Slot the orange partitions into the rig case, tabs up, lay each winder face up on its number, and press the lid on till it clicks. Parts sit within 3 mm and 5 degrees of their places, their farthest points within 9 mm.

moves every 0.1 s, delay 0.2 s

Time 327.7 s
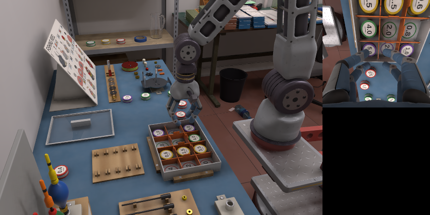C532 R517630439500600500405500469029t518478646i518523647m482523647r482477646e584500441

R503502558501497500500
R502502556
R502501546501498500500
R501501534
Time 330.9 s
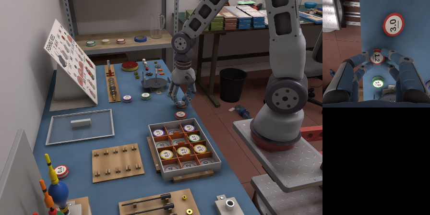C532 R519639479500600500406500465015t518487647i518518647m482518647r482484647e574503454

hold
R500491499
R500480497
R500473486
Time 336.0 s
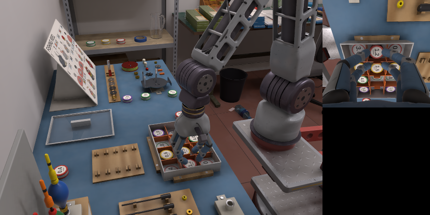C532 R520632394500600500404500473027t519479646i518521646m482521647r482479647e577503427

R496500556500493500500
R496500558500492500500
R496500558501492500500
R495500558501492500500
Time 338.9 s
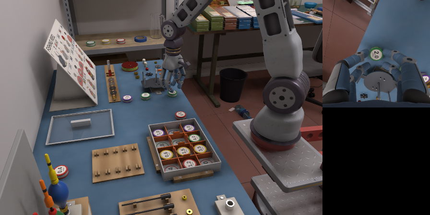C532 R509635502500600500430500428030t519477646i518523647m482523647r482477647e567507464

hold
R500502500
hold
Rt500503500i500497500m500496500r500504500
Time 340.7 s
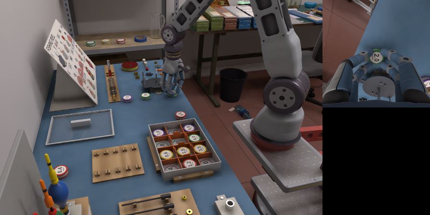C532 R509639502500600500430500428015t519486647i518517647m482516648r482484648e565508466

R500473488500502500500
R500473475500505500500
R501483460500507500500
R501495450500509500500
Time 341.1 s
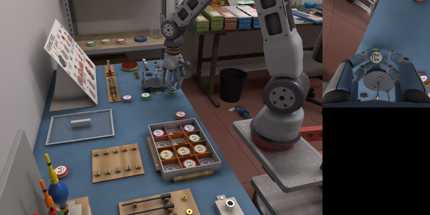C532 R509632500500600500429500429015t519486647i518517647m482516647r482484648e569506462

R501500445500510499500
R501501445500510500500
R501501445499510500500
R501501445499510500500
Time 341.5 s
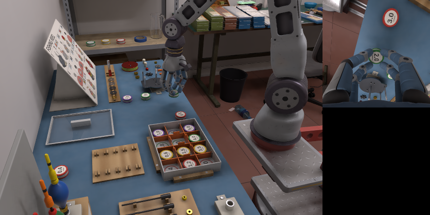C532 R510627480500600501421501439015t519486647i518517647m482516647r482484648e576502452

R501501445499510500500
R501501445499510500500
R501500445499510500500
R501500445499510500500
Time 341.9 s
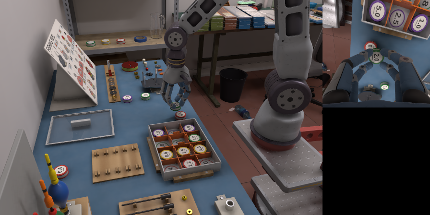C532 R511628456500600501413501451015t519486647i518517647m482516647r482484648e580501445

R500501445499510500500
R500501447499510500500
R500501457499508500500
R500500469499506500500
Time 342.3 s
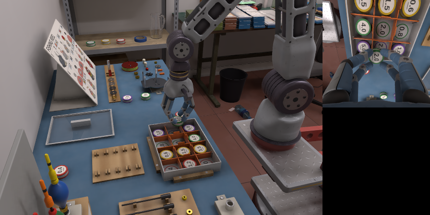C532 R512628432500600501406500465015t519486647i518517647m482516647r482484648e581501439

R500500483
hold
hold
hold
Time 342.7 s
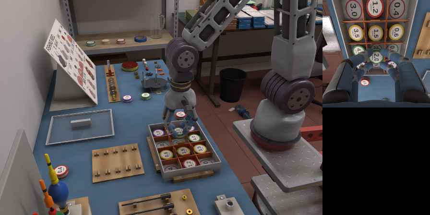C532 R513628418500600501403500474015t519486647i518517647m482516647r482484648e580501436

hold
hold
hold
R500509500
R500518501
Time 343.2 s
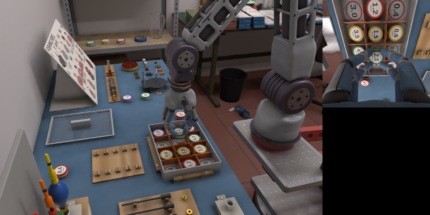C532 R513628418500600500404500474015t519486647i518517647m482516647r482484648e580501436

R500519501
R500514501501500501500
R500511501
R500510500500500500500
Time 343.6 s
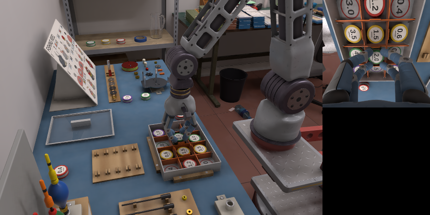C532 R513634418500600500404500474015t519486647i518517647m482516647r482484648e576502435

R500506500
hold
Rt499502499i500495498m500495498r500505498
Rt499498500i500499499m500500499r500501499
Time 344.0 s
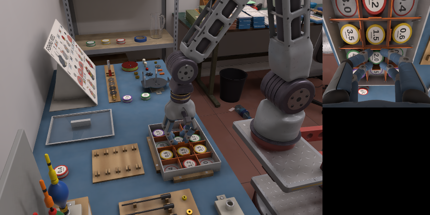C532 R513637418500600500404500474015t519486647i518517647m482516647r482483648e573503434

Rt499496500i500502499m500503499r500498499
Rt499496500
Rt500496500i500503500r500498499
Rt500497500
Ri500503501m500503501
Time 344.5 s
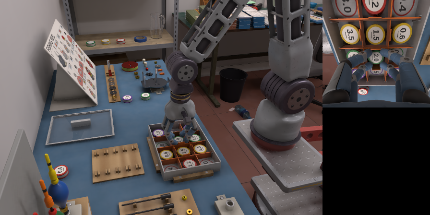C532 R513637419500600500404500474018t518483647i518517646m482517646r482482647e573503434

hold
hold
R500494500i500503501r500498501
R500488501500501500500t500497500i500505501m500505501r500496501
R501483508500508500500t500496500i500507500m500505500r500495500
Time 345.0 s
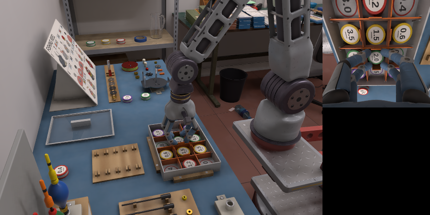C532 R513637418500600501404500474021t518481646i518518646m482518647r482482646e573503434

R502482518500517499500i500504500m500503500r500497500
R504489532500530499500i500501500
R505498542500541500500
R506502546500546500500i500499500
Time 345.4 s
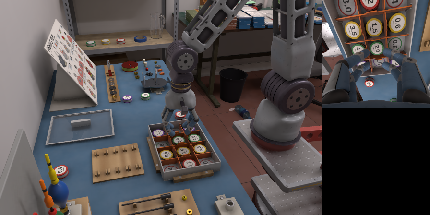C532 R513630424500600500400500492031t518477647i518524647m482523647r482477647e578501436

R506503547501546500500
R506503547501545500500
R506503545501544500500
R505502537501536500500
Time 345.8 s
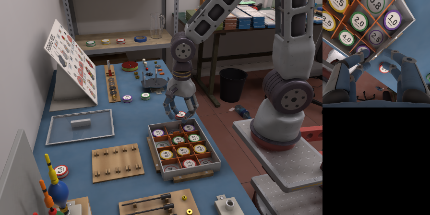C532 R515631444500600500417500556030t518477647i518523647m482523647r482477647e581501442

R503502527501526500500
R501501515501514500500
hold
hold
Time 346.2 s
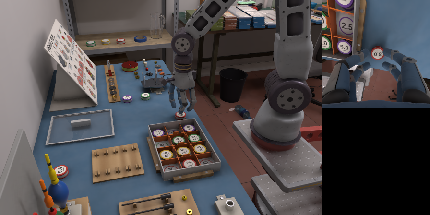C532 R517632459500600500453500588030t518477647i518523647m482523647r482477647e581501446

hold
R500500500500500500500
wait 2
R500508499500499500500
R499516499500498500500
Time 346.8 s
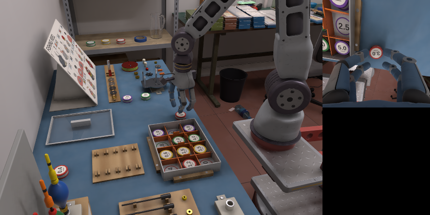C532 R517632459500600500454500589030t518477647i518523647m482523647r482477647e581501446

R499517499
R500513500
R500508500
R501503500
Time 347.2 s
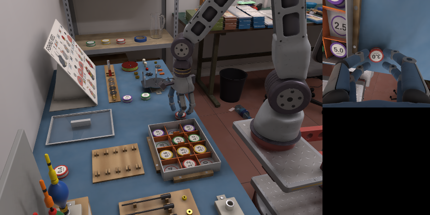C532 R516637459500600500453500588030t518477647i518523647m482523647r482477647e576502447

hold
Rt500502500i500497500m500497500r500502500
Rt500505500i500494500m500494500r500505500
Rr500505500
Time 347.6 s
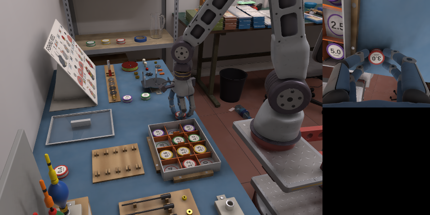C532 R517639459500600500453500588030t518477647i518523647m482523647r482477647e574502447

Rt500505500i500494500m500494500r500505500
Rt500501500i500499500m500494500r500505500
Rt500501500i500497499m500497499r500502500
Rt500504498i500493497m500494497r500505498
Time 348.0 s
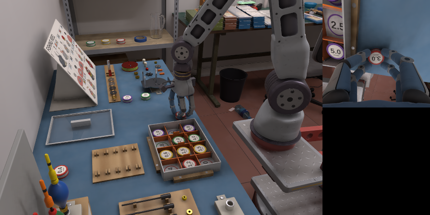C532 R517639459500600500453500588021t518481647i518519647m482518647r482482647e574502447

hold
Rt500505499i500493498m500494498r500506498
hold
hold
hold
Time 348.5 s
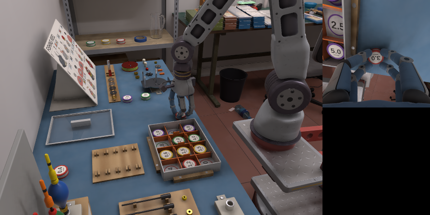C532 R517639459500600500453500588017t518484646i518517646m482515646r482483647e575502447

hold
R500492500
R500482499500498500500
R502474492500490500500
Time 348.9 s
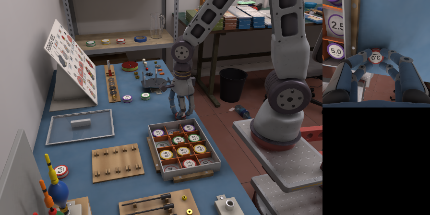C532 R517639459500600500453500588017t519484646i518517647m482514646r482483647e575502447

R504472484500480500500
R505481476500469500500
R507494471500461500500
R508501468500458500500
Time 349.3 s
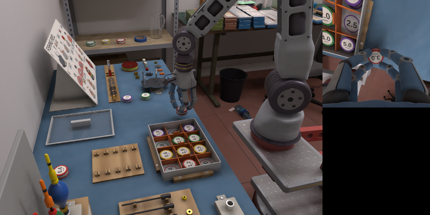C532 R518629455500600500440500580017t519483647i518517647m482514646r482483647e584500444

R508501467500457500500
R508500467499457499500
R508500468499457499500
R508501468499458500500
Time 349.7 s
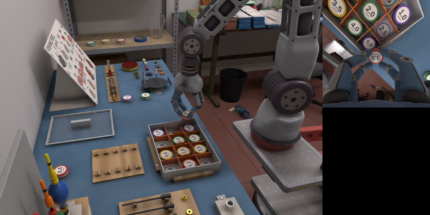C532 R521628442500600501405499531017t519483647i518517647m482514646r482483647e590499442

R508501467499458500500
R508500467499457500500
R508500467500457500500
R508500468500458500500
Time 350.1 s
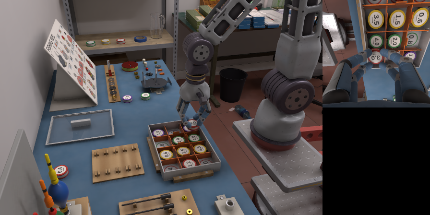C532 R525628428500600501405500468017t519483647i518517647m482514646r482483647e592499440

R508501468499458499500
R508501468499457499500
R508500467499457500500
R508500468499458500500
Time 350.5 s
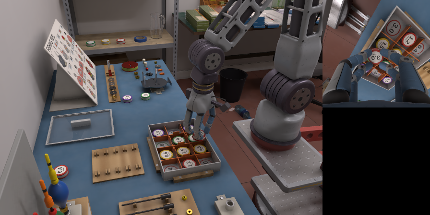C532 R529628414500600501444501417017t519483647i518517647m482514646r482483647e592499438

R507501469500460500500
R506501475500467499500
R504500482499476499500
R502500491499487500500
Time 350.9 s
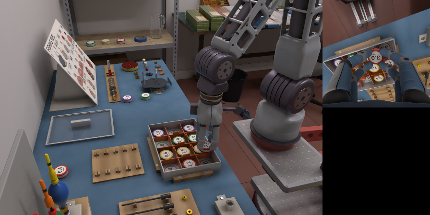C532 R533628400500600501504501400017t519483647i518517647m482514646r482483647e591499435

R501500497
hold
hold
hold
